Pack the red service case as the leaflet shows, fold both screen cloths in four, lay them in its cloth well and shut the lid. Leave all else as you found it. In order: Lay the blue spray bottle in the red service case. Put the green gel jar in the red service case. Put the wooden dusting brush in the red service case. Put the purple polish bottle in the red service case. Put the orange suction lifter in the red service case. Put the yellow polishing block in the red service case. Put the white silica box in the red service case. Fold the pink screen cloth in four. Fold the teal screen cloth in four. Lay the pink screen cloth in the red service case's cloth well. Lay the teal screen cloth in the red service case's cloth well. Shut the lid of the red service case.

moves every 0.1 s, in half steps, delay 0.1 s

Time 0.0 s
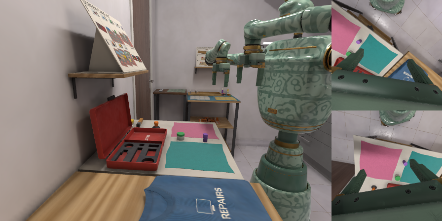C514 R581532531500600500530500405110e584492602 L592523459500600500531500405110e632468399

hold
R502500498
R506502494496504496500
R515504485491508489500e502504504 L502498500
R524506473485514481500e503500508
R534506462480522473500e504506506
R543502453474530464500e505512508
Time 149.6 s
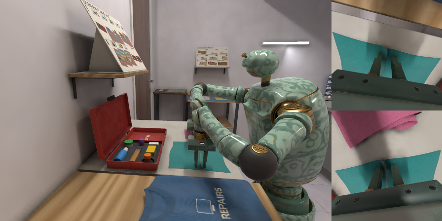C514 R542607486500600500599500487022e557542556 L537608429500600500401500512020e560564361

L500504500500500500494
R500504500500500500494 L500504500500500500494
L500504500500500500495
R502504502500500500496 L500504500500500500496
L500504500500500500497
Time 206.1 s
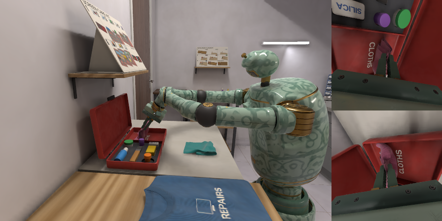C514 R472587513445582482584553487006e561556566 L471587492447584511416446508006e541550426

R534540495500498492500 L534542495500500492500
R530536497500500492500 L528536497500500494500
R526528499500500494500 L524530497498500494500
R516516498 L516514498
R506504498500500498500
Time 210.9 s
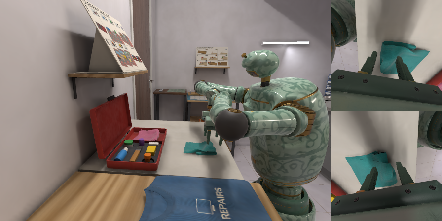C514 R560595482493599485599505488048e560538562 L559596459497599516401495511048e547544379

hold
hold
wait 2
R500500502
hold
hold
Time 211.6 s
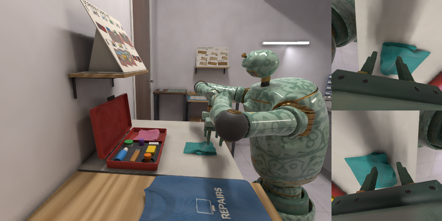C514 R560595482493599485599505488048e560539562 L559596459497599516401495511048e547544379

hold
R492512498502500500507 L500512500
R478536493 L500538498498498500500
R476552493 L500552498
R488550498 L500550498
R500536500500498500500 L500536500
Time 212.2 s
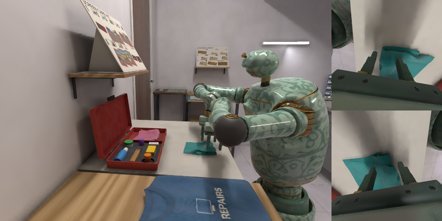C514 R556602481493599486599505488055e559545561 L559603459497599515401495510048e547549379

R502516498 L502516500
R502506500 L502506500
hold
L502504500
R502504500
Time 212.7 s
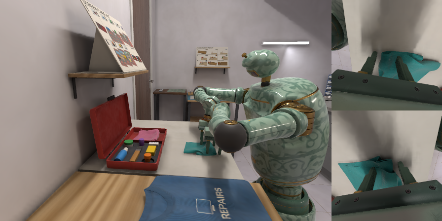C514 R556606481493599486599505489055e558548561 L559607459497599515401495511047e547553379

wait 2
R502504500500500500494 L502504500500500500494
hold
R502504500500500498494 L500504500500500500494
hold
R502504500500500498494 L502504500500500498494
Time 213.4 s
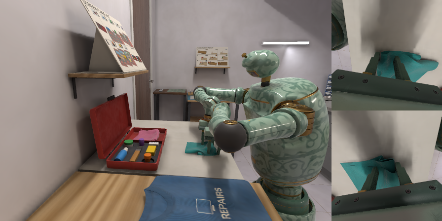C514 R556606481493599486599506489043e558548561 L559607459496599515401495511036e547553379

hold
R502506500498500498494 L502504500500500498494
hold
R504506500500500498494 L502504500500500498494
hold
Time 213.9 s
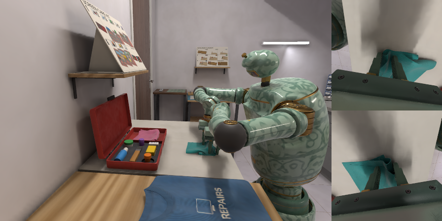C514 R556606481493599486599506489033e559548561 L559607459496599515401495511026e547553379

R502506500500500498494 L502506498500500498494
hold
R502506500500502498494 L502506500500500498494
hold
R502506502500500498494 L502506500500500498495
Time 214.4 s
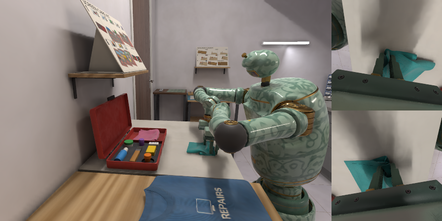C514 R556606481493599486599506489020e558548561 L559607459496599516401495511015e547553379

hold
R502506500500500498494 L502506498498500498495
hold
hold
L500506500500500500497
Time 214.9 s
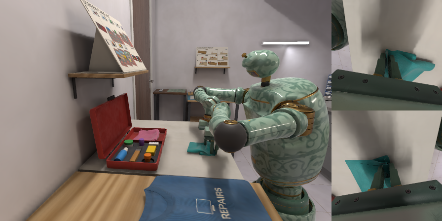C514 R556606481493599486599506489015e559548561 L559607459497599515401495511010e547553379

R502506502502500498495 L500504500
R502502502500500498504 L500500500
R502494502 L500494500
R502484502 L502484500500500498497
R502482500502500500504 L502480498
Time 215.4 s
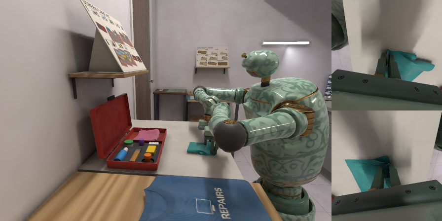C514 R556606481494599485599505489014e559548561 L559607459496599515401495511007e547552379

R502490500502500500504
R500496500500500500504 L502498500
R500500500500500500504
R500500500500500500504 L502500500500500500497
R500500500500500500504
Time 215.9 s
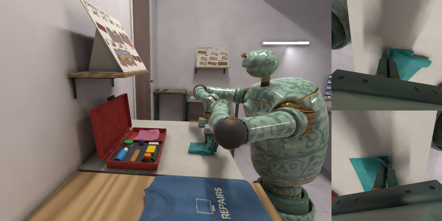C514 R556603481494599486599505489006e559545561 L559604459497599515401495511004e547550379

hold
R502502502500500500504 L500500498500500500504
hold
R500488500500502498500 L500488502498500498500
R498468498500502494500 L500466504498500494500
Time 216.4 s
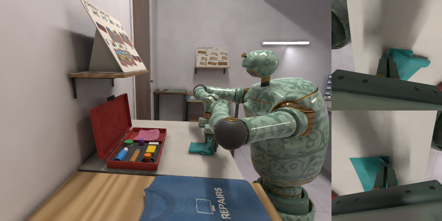C514 R556603481494599486599505489005e559546561 L559604459497599516401495511004e547550379

R490444500500500494500 L492442504
R478422501500500500500 L478422503500500500500
R468410503502500506504 L470410503500500506500
R464408505502500508500 L466410503500500508500
R456412511502500512500 L458414509500500510500
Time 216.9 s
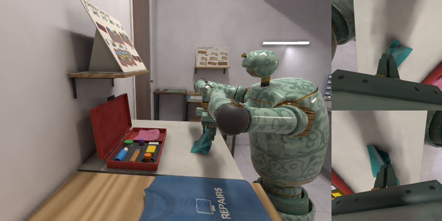C514 R552586481495599486599504489005e560534561 L554587460498599515401496511004e548537379

R446422517502500514500e514464506 L447422519502500514500
R435440528502500516500e512480510 L437440528502500516500
R425456538504500518500e510496518 L425460536502500518500
R419470544503500520500 L417472542501500520500e483502544
R415476546501500522500 L415480546503500522500
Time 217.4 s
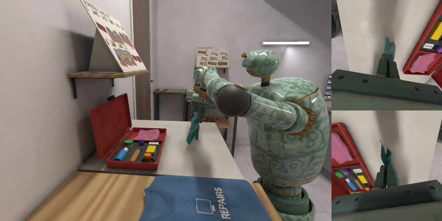C514 R536567487482598487598517489005e564525563 L538568466485598516402484511004e548527385

R417480546501500522500 L415484546503500522500
R417480546503500522500 L415482546503500522500
R417482544503500520500 L415484544503500522500
R415486544503502520500 L411488542503498522500
R413490540501502522500 L409494540503498522500
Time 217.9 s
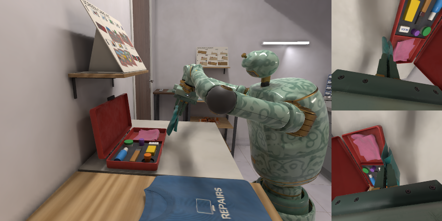C514 R514562498465593489594534490004e564530568 L517563478469593518406467510004e543529398

R411494536501500522500 L409498536501500524500
R409498532501500522500 L407502532501500524500
R407500528503500522500 L405506530503500522500
R407506524503500522500 L405510528503500522500
R407512520501500520500 L403516521501500522500
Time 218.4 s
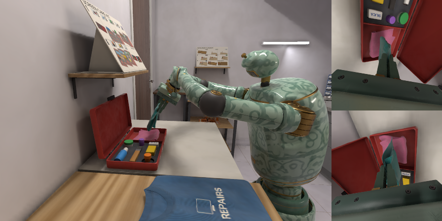C514 R486560510447585491585552491004e561538566 L489563489451585520415448509004e541536412

R408516516501500520500 L404520515501500520500
R408522510502500518500 L408524512502500516500
R420520506500500514500 L420524508502500514500
R440516504500500512500 L438520504502500512500
R466506501 L464510501502500508500
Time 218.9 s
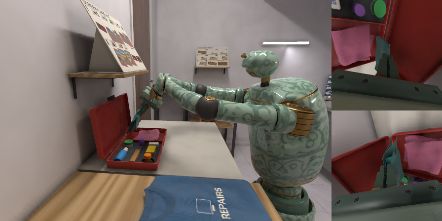C514 R461566515436576492577564492004e556545555 L464568493439576521423436508004e541543425

R488500498 L488504500
hold
L502500500500500502500
L500500498
hold
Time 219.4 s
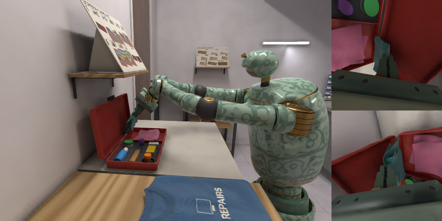C514 R457567515433574493574566492004e556546552 L459570494436574522426434508004e541544428

hold
L502498500
R502496498
hold
hold
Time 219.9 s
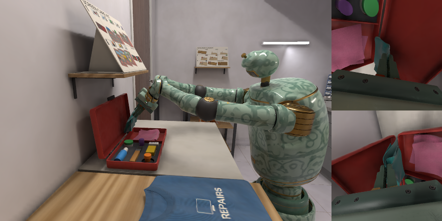C514 R457567515433574493574566492004e556546552 L459570493436574522426433508004e541544428

hold
R504500498 L502500498
R510510490500500496500 L510510492498500494500
R516526482500500490500 L518524484498500488500
R531542477500500484500 L533540481498502484500
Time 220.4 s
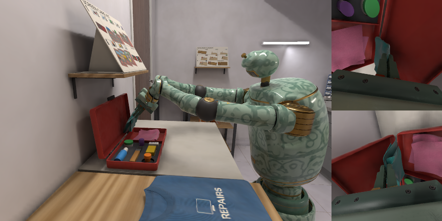C514 R457567514433574493575566492004e555546552 L459570493437574522425434508004e541544427

R543554479498500482500e504516512 L543552479498502482500
R548560487498500486500e507520526 L550558485498500484500
R552560493498500488500 L552558493498500488500
R548554495498500488500 L546552495498500490500
R540550495498500490500 L540548495498500490500
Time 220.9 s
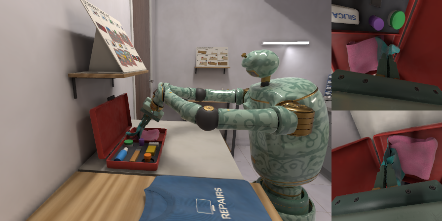C514 R468582509444583492583555491004e557551556 L471585489448583521417446509004e540551418

R534544497498500492500 L534544495498500490500
R532540497498500492500 L532540497498500492500
R528534499500500492500 L530534497500500492500
R522528499500500494500 L524528497500500494500
R514516498 L514516498
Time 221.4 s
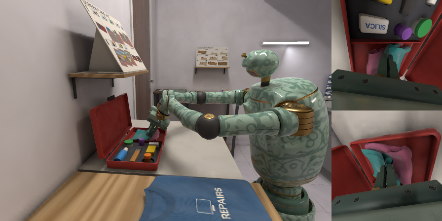C514 R477595508451587491587548491004e559557561 L480597488455587520412453509004e540558413

L504504500
hold
hold
hold
R502498500500500500538 L502498500500500500538
hold
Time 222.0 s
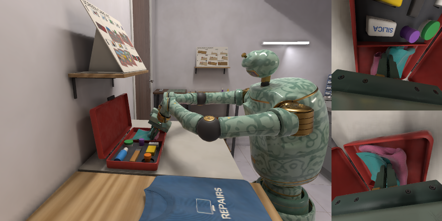C514 R479597508453588491588547490004e559558561 L482599487456588520412454509004e540559413

hold
hold
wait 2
R502496500 L502496498
R508486500 L508484496e496486496
R516470502 L514470494e496478488
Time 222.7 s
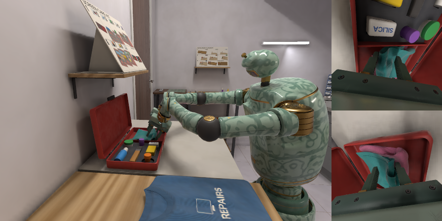C514 R479596508453588491588546490042e559558561 L482599487456588520412454509042e540559412

R526454505 L524456491
R530444505 L528446489
R526452505 L526450489
R520464505 L518464492
R510482502 L508482496
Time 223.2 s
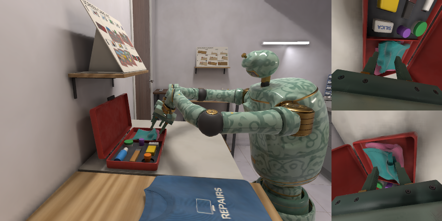C514 R485585509452587491588547490042e561552566 L488588485456588520412454509042e540552408

L504494498
hold
hold
R492498496500500500460 L512482490500498500540
R484498494500500500460 L521466481502496502540
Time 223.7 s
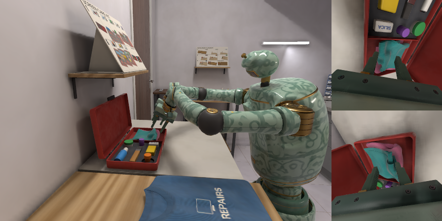C514 R486583510453588491588546490038e561551567 L489585484456588520412454509042e540550407

R480496489500500500477 L509454478510484506540
R478498489 L490446482518470510522
R478502491 L466442489528458517500
R480504489 L448444495533452521500
R482508490 L440442496537450521500
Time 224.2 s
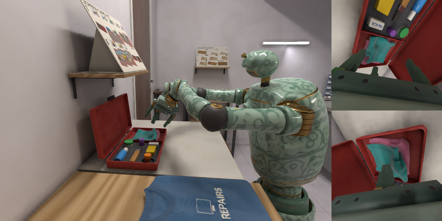C514 R480584507453588491588546490000e558551561 L486572479442579520419446478102e540545401

R484512490 L438440496539450521500
R486514490 L440442494543452523500
R488512490 L440440494547456523500
R494506494 L442440496549460523500
R500502498 L442440496551462525500
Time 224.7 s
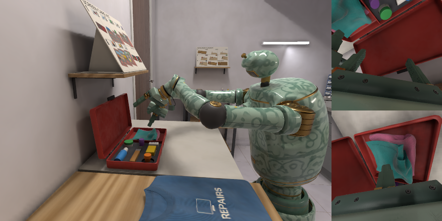C514 R476587504453588491588546490000e556553556 L468555478420557517452454425102e540543404

L442440496553466525500
L442442496553470525500e499504520
L444446495551474525500e499502522
L448456497543480521500
L450478501528488515500
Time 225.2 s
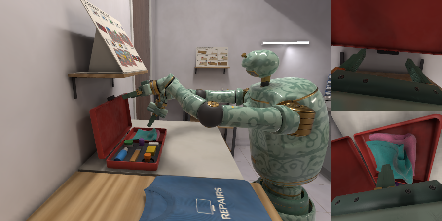C514 R476587504453588491588546490000e557553555 L452540477406531512485491402102e540544410

L454496503512494508500
L474502503
hold
hold
hold
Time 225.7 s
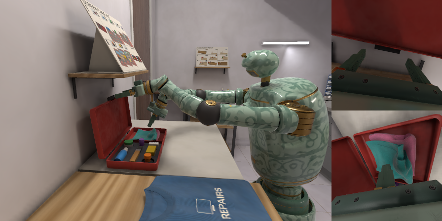C514 R476588504453588491588546490000e557553555 L444539478404525510489500401102e540545416

hold
hold
R504514500
R506532498
R510538498
